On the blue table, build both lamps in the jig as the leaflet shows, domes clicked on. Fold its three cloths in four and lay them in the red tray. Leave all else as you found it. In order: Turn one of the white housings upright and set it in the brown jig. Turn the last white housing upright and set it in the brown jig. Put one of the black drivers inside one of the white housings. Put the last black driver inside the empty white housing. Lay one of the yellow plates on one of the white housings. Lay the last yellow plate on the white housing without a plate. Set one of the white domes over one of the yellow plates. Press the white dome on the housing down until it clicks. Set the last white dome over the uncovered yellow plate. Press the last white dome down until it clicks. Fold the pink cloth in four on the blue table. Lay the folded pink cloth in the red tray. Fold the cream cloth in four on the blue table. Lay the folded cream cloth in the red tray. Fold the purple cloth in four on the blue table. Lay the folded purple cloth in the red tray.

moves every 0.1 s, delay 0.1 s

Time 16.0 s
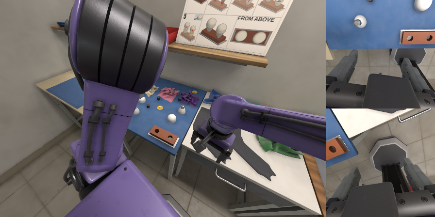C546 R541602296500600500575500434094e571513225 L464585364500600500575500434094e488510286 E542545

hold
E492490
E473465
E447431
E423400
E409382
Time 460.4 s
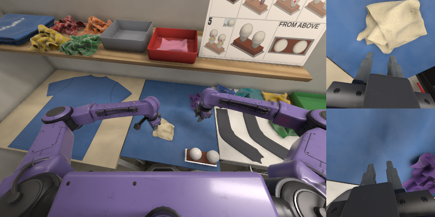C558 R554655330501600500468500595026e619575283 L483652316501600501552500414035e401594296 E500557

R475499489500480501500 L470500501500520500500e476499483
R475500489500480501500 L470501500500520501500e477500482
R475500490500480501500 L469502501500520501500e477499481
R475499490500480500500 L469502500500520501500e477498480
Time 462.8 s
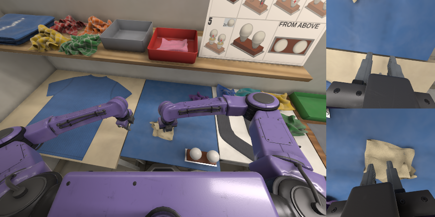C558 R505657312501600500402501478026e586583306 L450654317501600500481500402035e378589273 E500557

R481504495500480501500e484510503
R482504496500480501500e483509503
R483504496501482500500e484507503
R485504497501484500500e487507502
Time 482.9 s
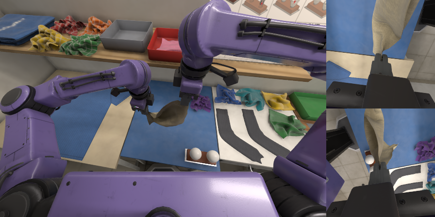C558 R519576307500600500519500598002e600531286 L481608314499600499480499402023e400568299 E500557

L501500500
hold
hold
L498499500
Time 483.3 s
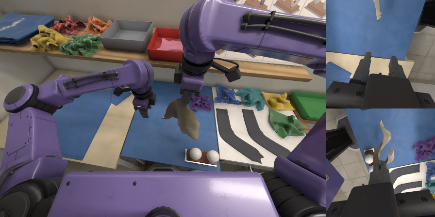C558 R519576307500600500519500598002e600531286 L482608315500600500480500402040e401568299 E500557

L488496502
L477493505
L475496505500500497500
L478503504499500493500
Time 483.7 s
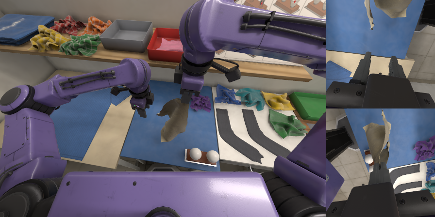C558 R519576307500600500519500598002e600531286 L477607316500600500480500402040e395567296 E500557

L480512504498500489500e472526476
L477517505497500486500e468532469
L474520506497500484500
L473520505497500483500
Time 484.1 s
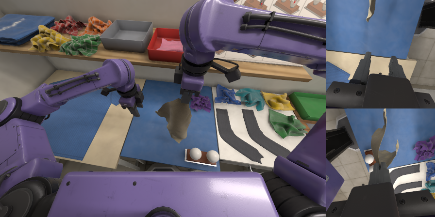C558 R519576307500600500519500598002e600531286 L469610317514599497480500402040e385577286 E500557

L472519505496500483500
L474518505496500483500
R501500500 L478516505497500486500
L483512504498500489500
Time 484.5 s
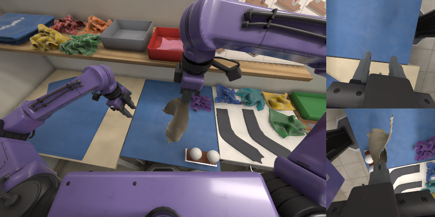C558 R519575307500600500519500598002e600531286 L461616319532595493480500402040e377581274 E500557

L490507502499500494500
hold
hold
hold
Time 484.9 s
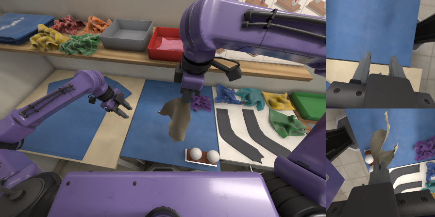C558 R520575307500600500519500598002e600531286 L456619320541591492480500402040e373581267 E500557

hold
hold
hold
hold
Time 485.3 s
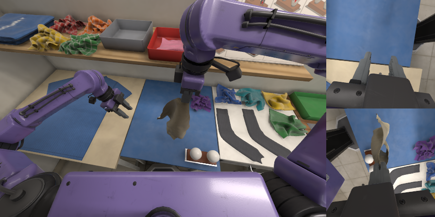C558 R519575307500600500519500598002e600531286 L456619320541591492480500402040e373581267 E500557

hold
hold
hold
hold
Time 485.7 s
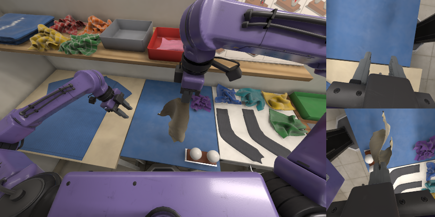C558 R519575307500600500519500598002e600531286 L456619320541591492480500402040e373581267 E500557

hold
hold
hold
hold
